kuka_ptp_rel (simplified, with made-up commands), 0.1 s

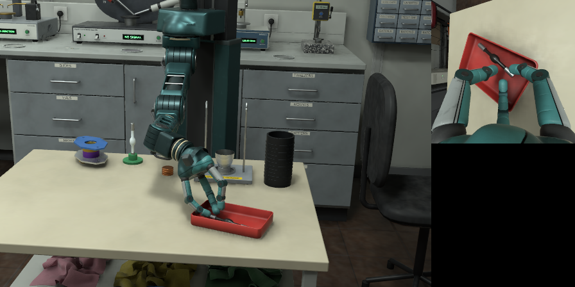R joints -25 67 28 73 -57 95, 662 449 35, 20 60 -78, -1 -79 -61, 26, tips 0 -20 152, 19 11 153, -19 11 153. Torso joints 356. Base. Camera 1801 1032 602, -85 -44 -30, -46 88 3

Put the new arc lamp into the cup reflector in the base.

PTP_REL {A1 -0.01, A2 0.01, A3 0.06, A4 -0.04, A5 -0.01, A6 0.07}
GRIP(27.9)
